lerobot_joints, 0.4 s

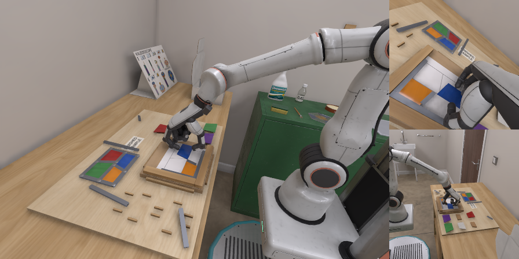R joints 9 -6 125 -7 45 -23, 503 -39 37, -24 1 -97, 97 -2 -24, 29, tips 23 32 155, 24 101 156, 9 62 99, -14 58 85, -31 58 78. Torso joints 401. Base. Camera 391 541 484, 13 -85 -51, -97 -22 12
{"j1.pos": 9.1, "j2.pos": -6.1, "j3.pos": 125.0, "j4.pos": -6.6, "j5.pos": 44.7, "j6.pos": -22.7, "grip.pos": 21, "thumb_x.pos": 23.1, "thumb_y.pos": 31.7, "thumb_z.pos": 154.6, "index_x.pos": 23.6, "index_y.pos": 101.3, "index_z.pos": 156.4, "middle_x.pos": 9.4, "middle_y.pos": 61.8, "middle_z.pos": 99.4, "ring_x.pos": -14.4, "ring_y.pos": 58.1, "ring_z.pos": 84.6, "little_x.pos": -31.0, "little_y.pos": 57.7, "little_z.pos": 77.9, "t1.pos": 400.9, "forward.pos": 0.0, "left.pos": 0.0, "turn_left.pos": 0.0}

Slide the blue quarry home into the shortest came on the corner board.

{"j1.pos": 9.4, "j2.pos": -9.5, "j3.pos": 128.4, "j4.pos": -6.7, "j5.pos": 45.1, "j6.pos": -23.2, "grip.pos": 21, "thumb_x.pos": 23.0, "thumb_y.pos": 31.4, "thumb_z.pos": 154.6, "index_x.pos": 22.6, "index_y.pos": 101.3, "index_z.pos": 156.4, "middle_x.pos": 9.4, "middle_y.pos": 61.5, "middle_z.pos": 101.9, "ring_x.pos": -13.8, "ring_y.pos": 56.8, "ring_z.pos": 89.8, "little_x.pos": -29.8, "little_y.pos": 56.0, "little_z.pos": 81.5, "t1.pos": 400.8, "forward.pos": -0.1, "left.pos": 0.1, "turn_left.pos": 0.0}
